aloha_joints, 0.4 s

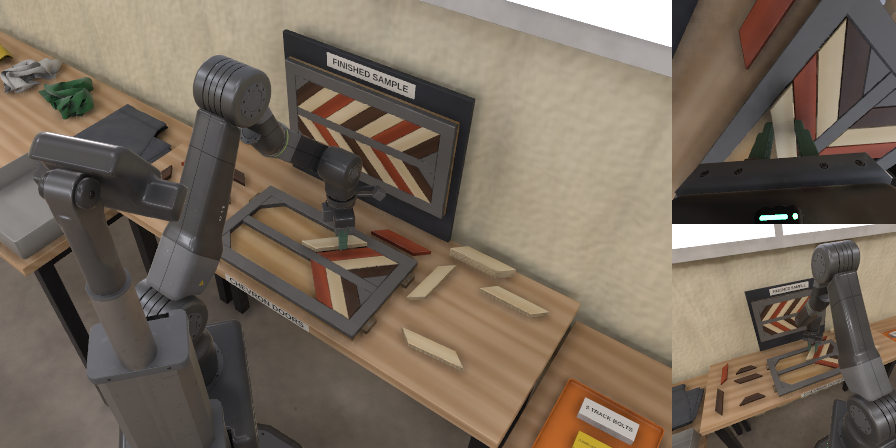R joints 48 42 92 0 46 46, 325 -398 43, 0 0 -100, -100 7 0, 30. Torso joints 478. Base. Camera -690 -170 1124, 70 -15 -70, -21 -98 -1
[0.846, 0.725, 1.613, 0.000, 0.801, 0.799, 0.27, 0.478, 0.000, 0.000, 0.000]

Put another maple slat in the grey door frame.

[0.853, 0.739, 1.616, 0.000, 0.784, 0.793, 0.18, 0.478, 0.000, 0.000, 0.000]
